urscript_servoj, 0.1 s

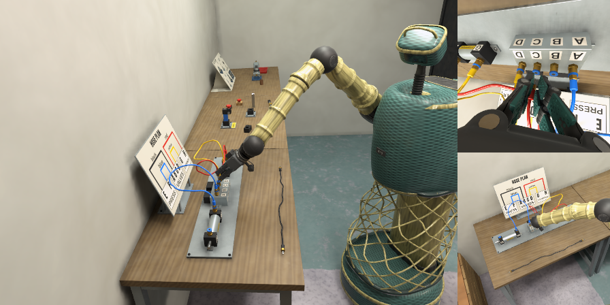R joints 135 -10 12 82 -63 -45 105, 955 -122 1010, 50 -49 -71, 71 70 1, 11. Torso joints 566. Base. Camera 1264 1142 1793, -24 -85 -46, -95 30 -8
servoj([2.3487, -0.1760, 0.2131, 1.4366, -1.0937, -0.7926, 1.8279])
rq_move(230)
set_torso([0.566])
set_base([0.000, 0.000, 0.0000])

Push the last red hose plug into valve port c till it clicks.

servoj([2.3368, -0.1774, 0.2137, 1.4373, -1.1084, -0.7890, 1.8460])
rq_move(255)
set_torso([0.565])
set_base([0.000, 0.000, -0.0003])
